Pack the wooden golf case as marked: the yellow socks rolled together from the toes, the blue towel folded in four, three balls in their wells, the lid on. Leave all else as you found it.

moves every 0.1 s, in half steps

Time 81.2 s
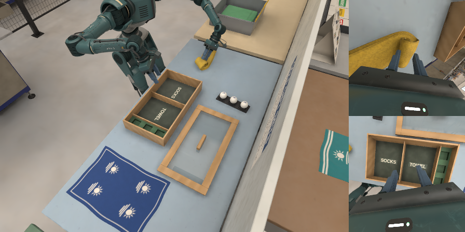C552 R475691460542590493484500401049e380653480 L548740560458583463437444446033e544675648

L495490491522506474505e510454469
L493492488522508474500
L491492484521508472505
L490492483521506472500
L490492483522506474505
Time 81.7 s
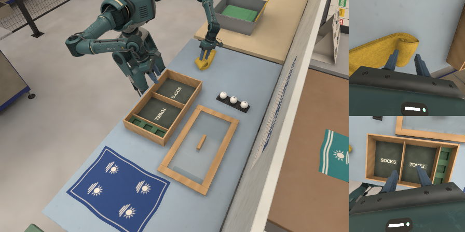C552 R475691460542590493484500401049e380654480 L546737556480596483423474442043e545664637

L489492485522506474500
L492492486520506475500
L493494488514506480500
L495496491509504488500
hold
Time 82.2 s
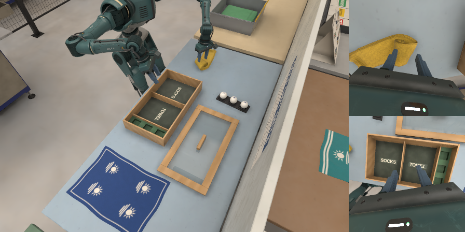C552 R475691460542590493484500401049e380653480 L544735552499600499418498443048e543659625

L500498500501500497500
L500500500
hold
hold
hold
L498506501504502495500
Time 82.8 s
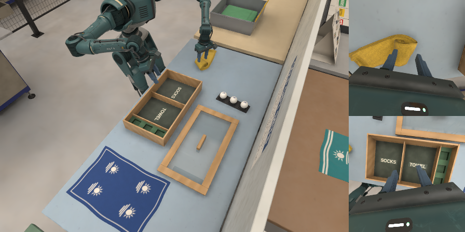C552 R475691460542590493484500401049e380653480 L544735552500600499418500443048e543659625

L495512503507502489500
L490516503512504481500
L487520505516506475500e484488461
L485524506516506472500
L487524505517506474500
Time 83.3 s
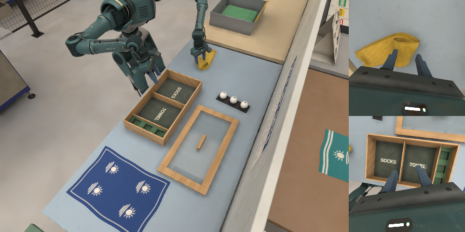C552 R475691460542590493484500401049e380654480 L541740553519598510417521448048e539657617

L491524505515506478500
L496524505511504480500
L499528505509502483500
L502530503507500489490
L505522504
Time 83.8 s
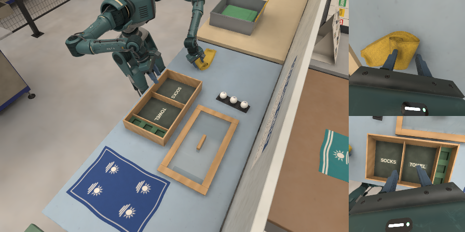C552 R475691460542590493484500401049e380654480 L540747554536591520421541454048e534661608

L505512504502500499479
L507512505
L507512505500500500490
L507512505500500500490
L505514504500500500490
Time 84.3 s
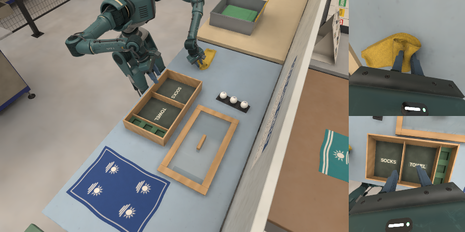C552 R475690460542590493484500401049e380653480 L542748555537591521422542454020e534661608

L502514503499500503490
L499514503499500503492
L499514503499500503493
L499514503499500503494
L499516503500500504495
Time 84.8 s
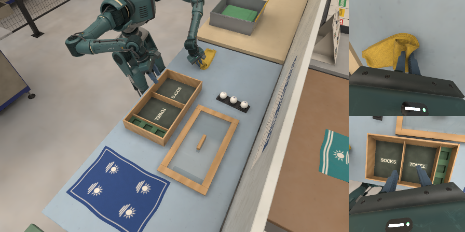C552 R475691460542590493484500401049e380654480 L542748555538590521423543454010e534661608

L499514503499500505495
L499506503494498510500
L503498505490494515500
L504488507487488521500e523486540
L506478506484484528500
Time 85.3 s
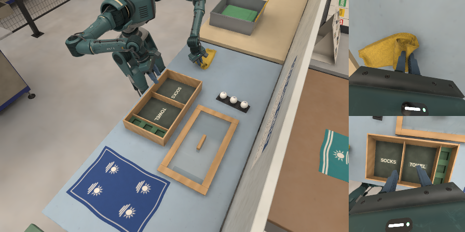C552 R475691460542590494484500401049e380653480 L543747556528594517421533448009e537660613

L506474506482484529500
L508474507481484527500
L511476507479482524500
L512480509478482522500
L511484512478482522500
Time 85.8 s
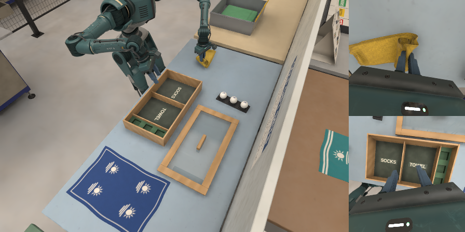C552 R475691460542590494484500401049e380653480 L546741558503600501426503432009e544659629

L511488512479482524500
L512492514479482524500
L511496515478482522500
L510498513475484521500
L509500511474486519500e501518559
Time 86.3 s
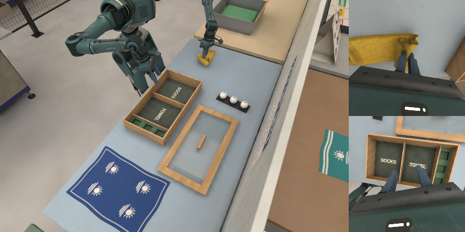C552 R475691460542590494484500401049e380653480 L549739562484597479440474424009e546664645

L509502511473484518500e499518558
L509504511473484518500
L509506511472484520500
L509510511472486520500
L509514511471488519500
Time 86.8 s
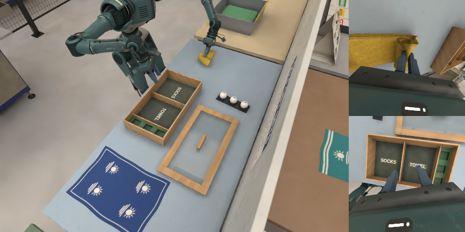C552 R475691460542590494484500401049e380653480 L551740565473584453458446427008e544671660

L510516513472488516500
L509516511475490512500
L505514509482494508520
L502508503490498506500
L500502500497498502500
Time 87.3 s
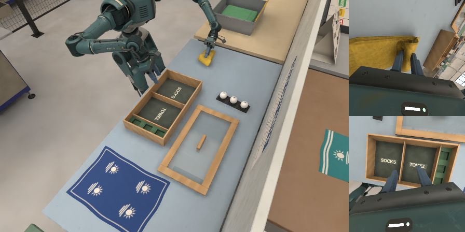C552 R475691460542590494484500401049e380653480 L553744568469570436469429437025e540680668

hold
L501500502502500499500
L506490510509500495500
L509480520518502492503
L507476517524504489500
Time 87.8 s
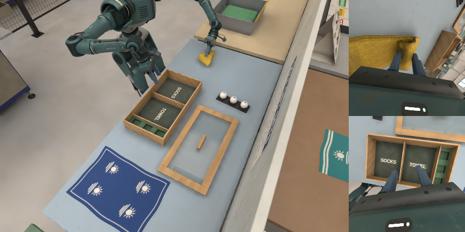C552 R475691460542590493484500401049e380653480 L554742570471575441467434432029e541676669

L503480505528506484508e518450476
L501486493531508482500
L498490485531510482505
L495492480530510480500
L494492478530510480505
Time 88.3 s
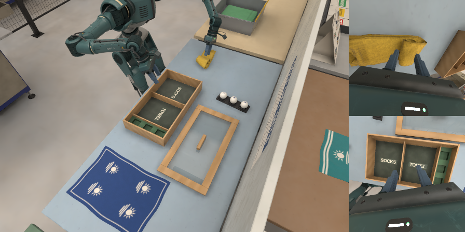C552 R475691460542590493484500401049e380653480 L554738568482592466453461421042e546666657

L493492476529510481500
L495492475529510481505
L495492475529510481500
L494490478528510484500
L497492483523508487500e491480440
